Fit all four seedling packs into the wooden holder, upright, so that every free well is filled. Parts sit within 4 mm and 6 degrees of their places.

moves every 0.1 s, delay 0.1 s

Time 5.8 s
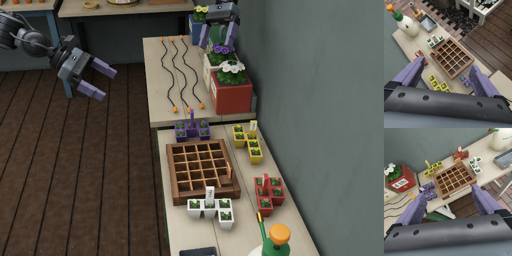C538 R442635475583556495485513402094e324587521 L519622510475571434427531561094e515586625

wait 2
L498501499500499502500
L494501496501497504500
L490502494502496507500
L486503492502495510500e502504495
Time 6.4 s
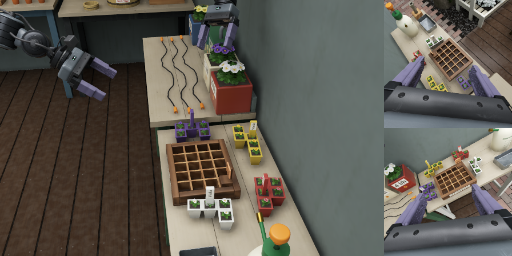C538 R442635475583556495485513402094e324587521 L517622509474571434424527559094e515587624

L482503490503493512500e502504495
L478503489504492515500e501506493
L474504488505491517500e500508491
L469505487506489519500e500509490
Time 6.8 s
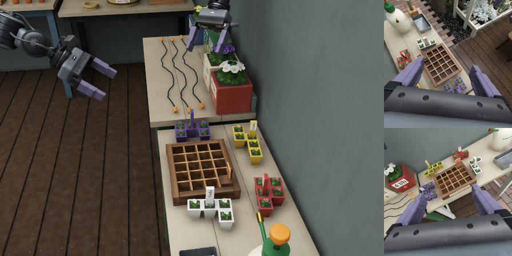C538 R442635475583556495485513402094e324587522 L508624505467568435414507551094e516589621

L465504486508488521500e501510489
L461503487510488523500e502510487
L458503487511488524500e501510486
L455503489513488525500e501510485
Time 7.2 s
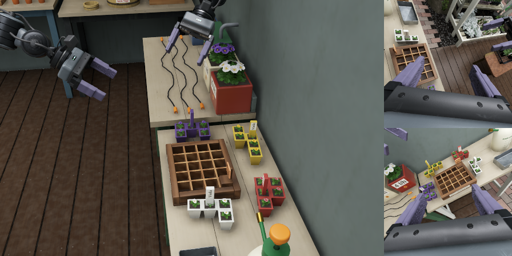C538 R442635475583556495485513402094e324588521 L492626499456564437410472533094e516593616

L452502491515488526500e501510484
L449501493517488526500e501510483
L447501497520488525500e501509483
L446501501522489524500e501509482
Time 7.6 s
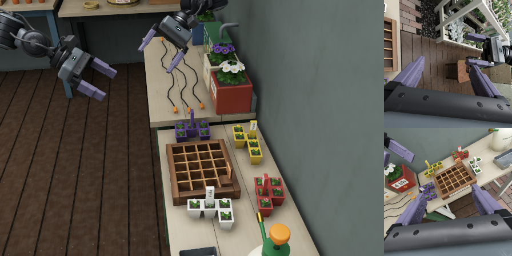C538 R442635475583556495485513402094e324587521 L467627495442559444428430501094e516599607

L445501504523490523500e502509482
L445500508525490522500e502509482
L446500513526490521500e502508483
L448501517527490518500e502507483
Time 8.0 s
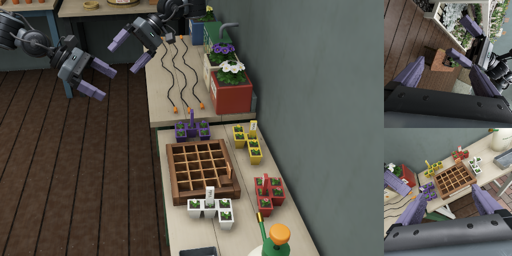C538 R442635475583556495485513402094e324587522 L445627498432557454454418467094e516602601

L452502519527490515500e503506482
L457504519527490513500e505505481
L465507518527489511500e508505480
L473510516526488508500e511504479
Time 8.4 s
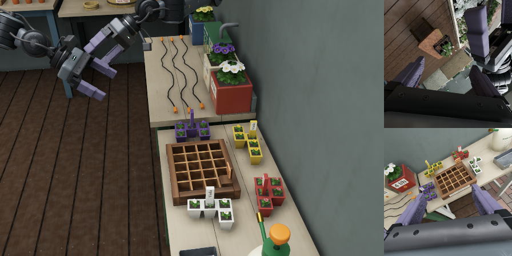C538 R442635475583556495485513402094e324587521 L425628506425557467480432429094e517605593

L479514515525487505500e513503479
L484517514523486503500e513501480
L489517513521486502500e513500482
L493519513520486501500e512500483
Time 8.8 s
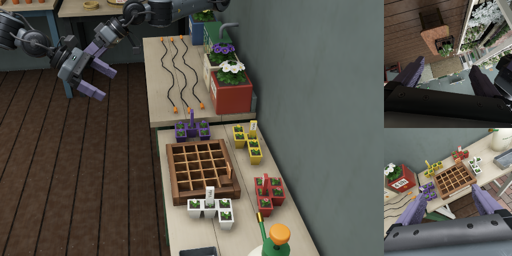C538 R442635475583556495485513402094e324587521 L416635512427563473501462407094e522606584

L496518513518487500500e511499485
L498518513516488499500e509499486
L500516511513490499500e508499488
L502514509511491499500e507499490
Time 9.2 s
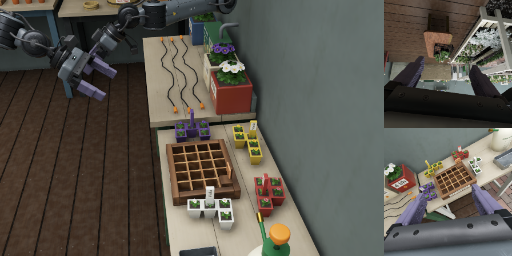C538 R442635475583556495485513402094e324587521 L414643518432570477520488403094e527606577

L502512508509492499500e506499492
L501509506506494499500e504499494
L501506504504497499500e503499496
L501503502502498499500e501499498
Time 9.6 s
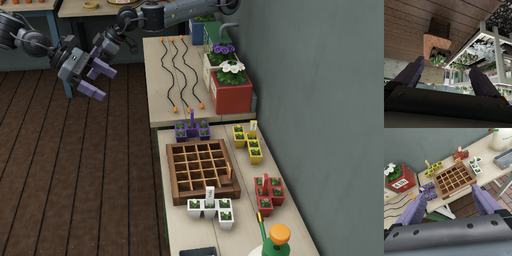C538 R442635475583556495485513402094e324588521 L415648521436574479530499405094e530605574

hold
L500500500500500500500
hold
hold
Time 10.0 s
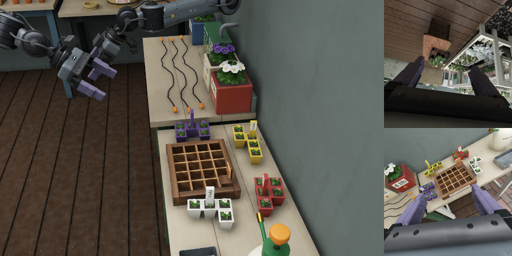C538 R442635475583556495485513402094e324587521 L415648522437574479532500405094e530605573

hold
R500500499501501500500
R500500498502503500500
R501500497504506500500
R501500495507508500500
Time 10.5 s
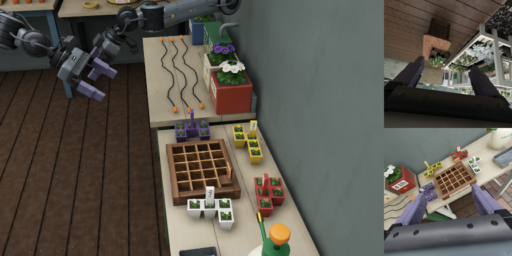C538 R442635474582556494482515403094e324588522 L415648521437574479531500405094e530605573

R501500493509511499500
R500501492511513499500
R500501492513516499500
R500500489515519498500e502504505
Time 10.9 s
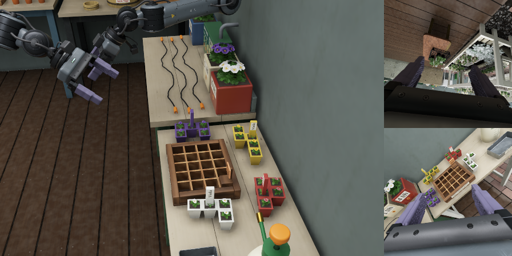C538 R442635471581557488465530411094e325589523 L415648522437574479531500405094e530605573

R500500488516521497500e502504505
R498501487518523496500e503505507
R496502486520525495500e504506509
R495502485521527494500e504506510
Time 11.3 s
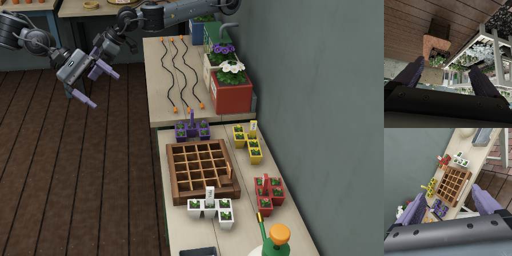C538 R442635466578558476442553438094e326591526 L415648522437574479531500405094e530605573

R494502485522529493500e505506511
R492502485523531492500e505506511
R490503486524532491500e504507512
R488503486524533489500e505507512
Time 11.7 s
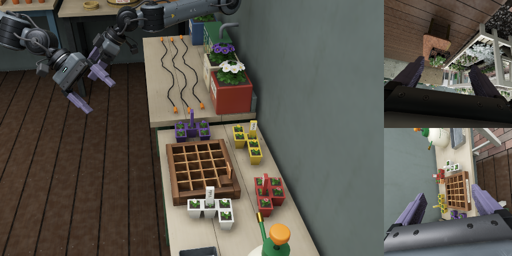C538 R439636459571560462433573491094e328594531 L415648522437574479531500405094e530605573

R486504487524535488500e505506513
R484505488524535487500e505505514
R482505489523536486500e505506514
R481506491522536485500e504506514
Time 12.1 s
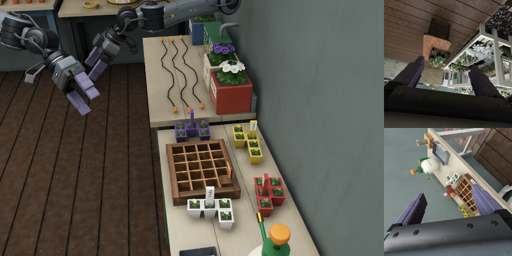C538 R431639453557564449465575556094e331597538 L415648521437574479531500405094e530605573

R480506493521536485500e505505513
R479507494520536485500e505504513
R478507495519536485500e505504513
R478508498518535485500e505504513
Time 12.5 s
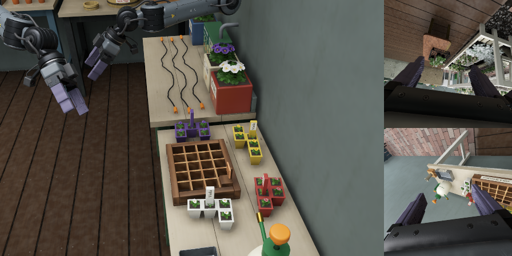C538 R422642450542570442521555581094e333599544 L415648521437574479531500405094e530605573

R479507499516534485500e504503512
R480507501514532486500e504502512
R480507501512530487500e504502511
R481507503511528488500e503502510
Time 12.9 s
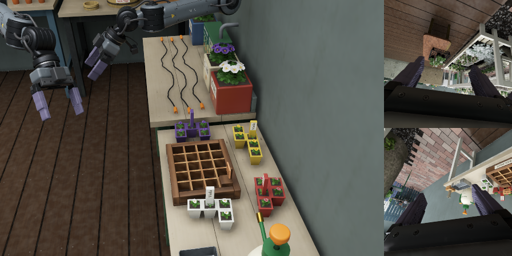C538 R414645450531574441564530571094e335600548 L415648521437574479531500405094e530605573

R483506503510525489500e503502509
R485506503508522491500e503501508
R487505504507520492500e502501507
R489504504506517493500e502501506
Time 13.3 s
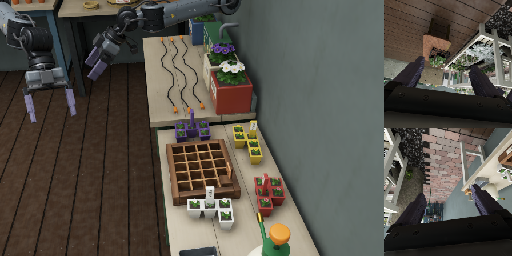C538 R406647452521579442589510545094e336601552 L415648521437574479531500405094e530605573

R491503503504513495500e501501504
R494503502503510497500e501500503
R496502502502506498500e501500502
hold
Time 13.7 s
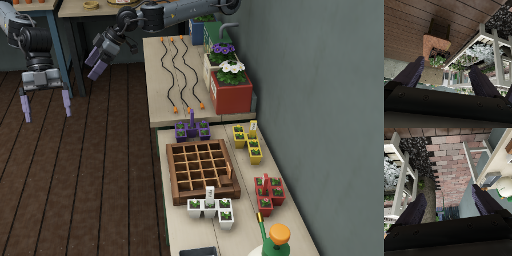C538 R403649453516581443596500527094e337601555 L415648521437574479531500405094e530605573

R499500500500501500500
hold
hold
hold
B500500504
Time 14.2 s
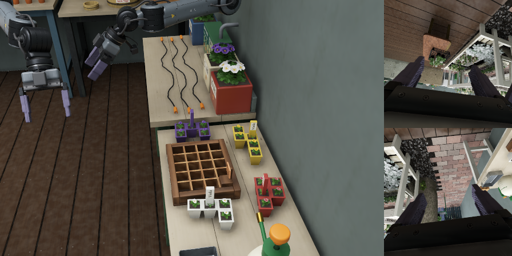C538 R402649453515581443597500526094e337601555 L415648522437574479531500405094e530605573

B500500511
B500501519
B500501527
B500501534
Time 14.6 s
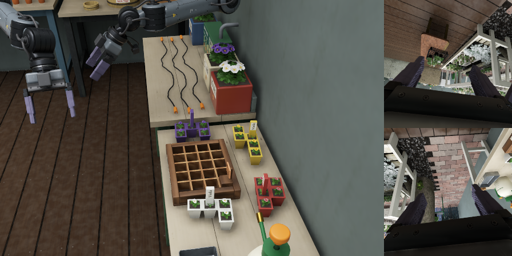C538 R409649451518581444595500531094e338601549 L418648520438574476537500407094e530605579

B500502541
B500502547
B500502553
B500502559
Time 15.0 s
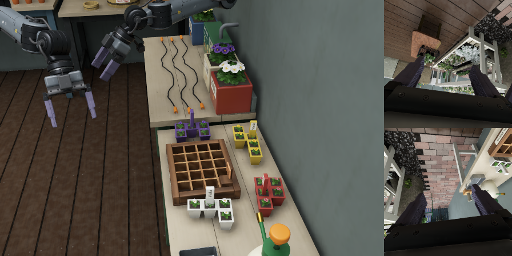C538 R424649449525581447591500542094e341601539 L425648519441574468547500412094e529605588

B501502565
B501503569
B501503573
B501503576
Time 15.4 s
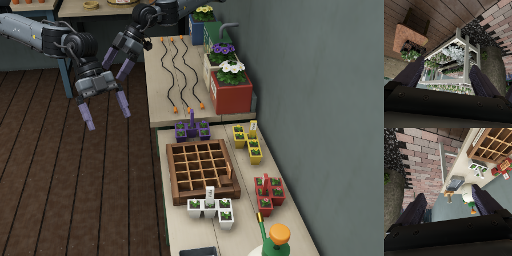C538 R449649449535581453580500560094e349601521 L436648517449574457564500424094e524605606

B501503578
B501503580
B501503581
B501503581
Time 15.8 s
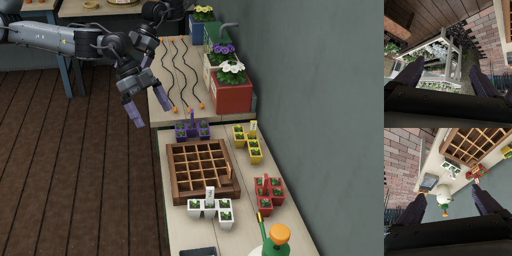C538 R483649457547581464561500579094e369601497 L451648519463574445583500444094e510605630

B502503581
B502503580
B501503577
B501503574
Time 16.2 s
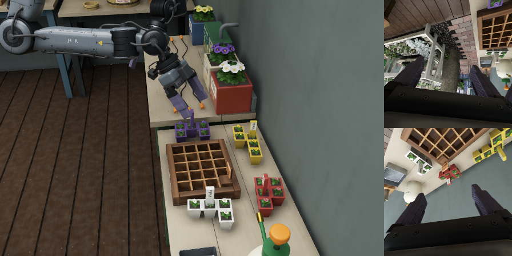C538 R511649472554581477539500592094e390601482 L465648524477574437594500466094e494605646

B501502571
B501502567
B501502562
B501502557
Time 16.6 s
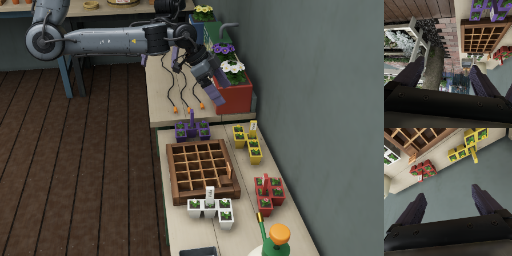C538 R528649487557581487522500598094e406601476 L473648529489574434599500484094e482605654

B501502551
B501502544
B501502537
B500501530
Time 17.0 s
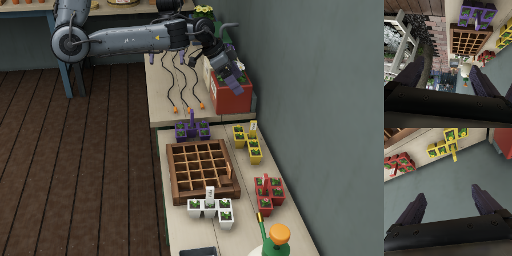C538 R540649502559581496507500600094e422601472 L480648535500574433600500499094e468605660

B500500523
B500500516
L500500500 B500501508
hold
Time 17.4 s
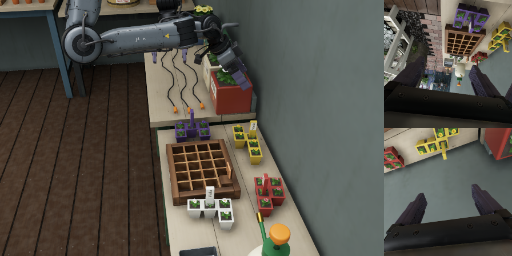C538 R545649508559581500500500600094e429601471 L482648538504574433600500506094e461605662

hold
hold
hold
hold
R500505500500500500490 L500504500500500500490
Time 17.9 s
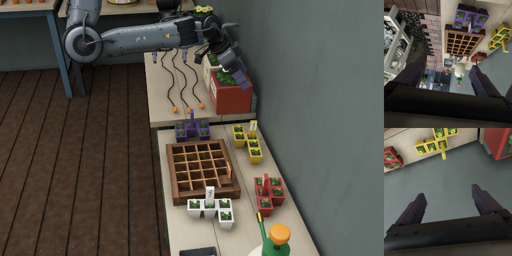C538 R545649508559581500500500600094e430601471 L482648538504574433600500506094e461605663

R500511499500500500480 L500509500500500500480
R500520499 L500518501
R500529499500500500470 L501526501500500500470
R499538499500499500500 L501534501
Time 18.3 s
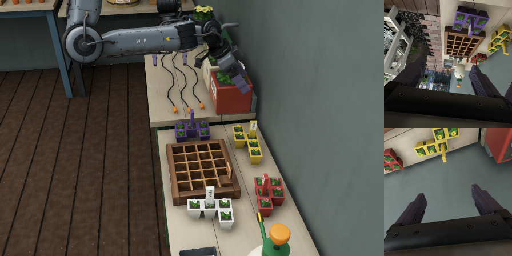C538 R545654508559581500500500600094e430601471 L482653538504574433600500506094e461605663

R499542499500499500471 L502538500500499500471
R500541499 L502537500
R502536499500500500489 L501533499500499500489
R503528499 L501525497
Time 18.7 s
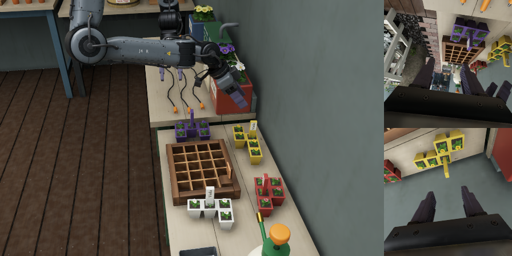C538 R544672508559581500499500600054e432603473 L482669539504574433600500507054e460606660

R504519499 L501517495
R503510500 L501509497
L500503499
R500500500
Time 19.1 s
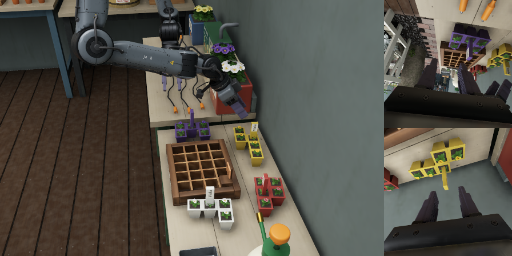C538 R546681507559581500499500600043e435604476 L483677537505574433600500507044e460607657

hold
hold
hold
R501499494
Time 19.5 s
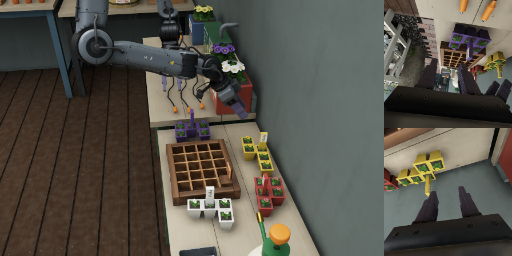C538 R546681507559581500499500600043e435604476 L483677537505574433600500507044e460607657

R503498487
R507497476500500499500
R509497470
R510500474
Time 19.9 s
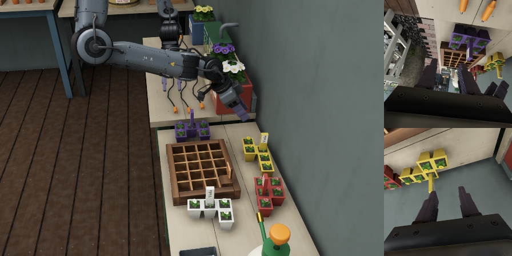C538 R548680502559581500499500600043e435603474 L483677537505574433600500507044e460607657

R510504483
R506504492
hold
hold
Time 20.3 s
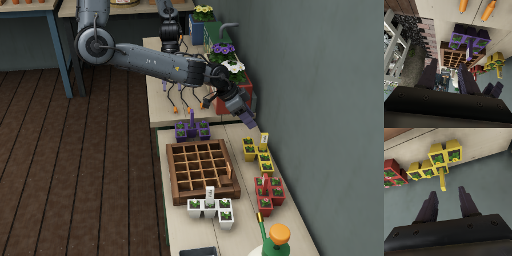C538 R551681493559581501499500600043e438603471 L483677537505574433600500507044e460607657

hold
R502502499
R505505497
R509509494
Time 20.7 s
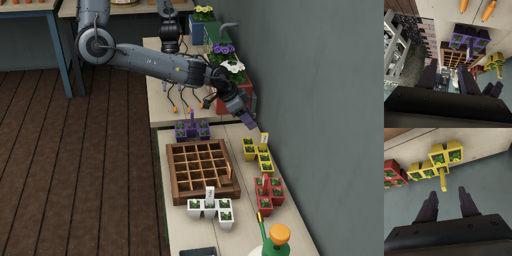C538 R552682493559581500499500600043e439603472 L483677537505574433600500507044e460607657

R513513492500499500480
R516518493
R517520496500500500500
R515519499
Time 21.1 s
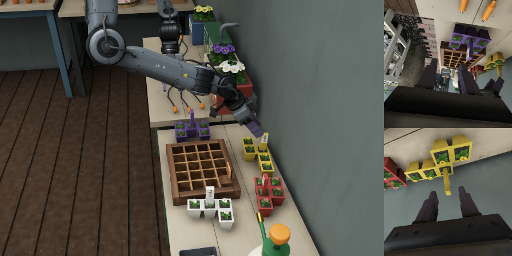C538 R558688490559581501498500600043e444604473 L483677537505574433600500507044e460607657

R512516500
R508511500
R505507500
hold
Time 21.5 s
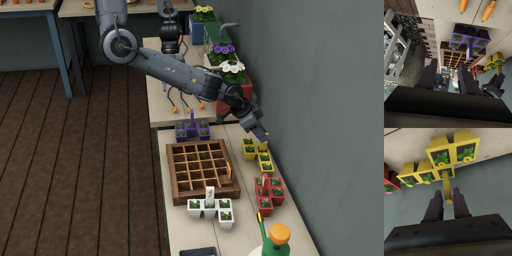C538 R563694490559580501499500600023e452605477 L483677537505574433600500507044e460607657

hold
R500500499500500500487
hold
hold
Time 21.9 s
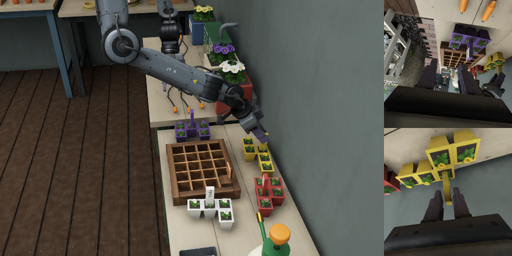C538 R563695490559581501499500600023e453605478 L483677537505574433600500507044e460607657

hold
hold
hold
R500496500
R500491500
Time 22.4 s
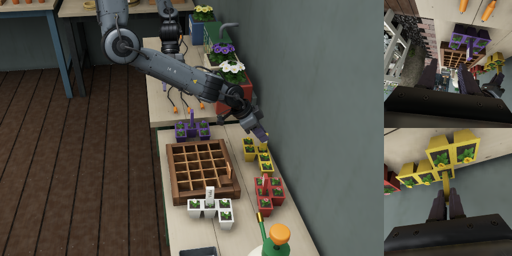C538 R563695490559581501499500600012e453605478 L483677537505574433600500507044e460607657

R500483500e494497491
R500477500
R500474500
R500476500
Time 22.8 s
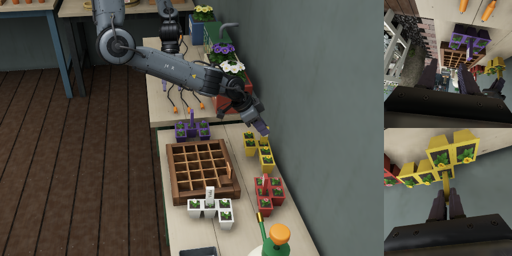C538 R563685490559581501499500600012e449604474 L483677537505574433600500507044e460607657

R500482500
R500489500
R501494500
hold
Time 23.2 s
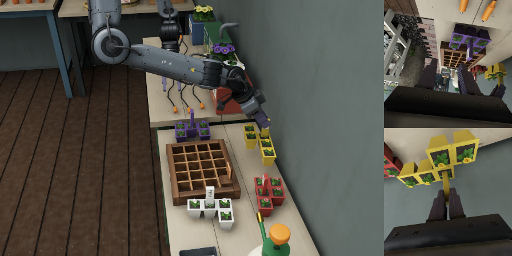C538 R563680490559581501499500600011e448603472 L483677537505574433600500507044e460607657

hold
hold
R499494498500503500500
R496487496500507500500
R493477493500512500500
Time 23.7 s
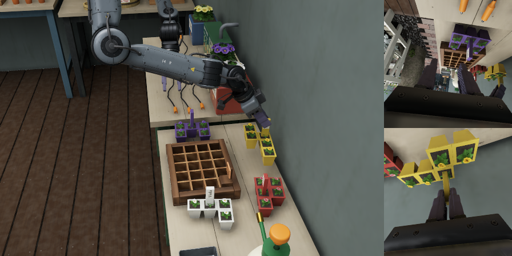C538 R563679489559581500501500600011e447603472 L483677537505574433600500507044e460607657

R490471490500516500500
R487472486500518500500
R483478483500518500500
R479488480499518500500
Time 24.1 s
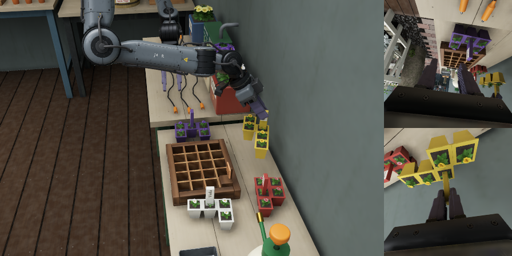C538 R558668485558581487523500597011e441603472 L483677537505574433600500507044e460607657

R476496478499519500500
R475499478500519499500
R475500477500518499500
R475500477500518500500
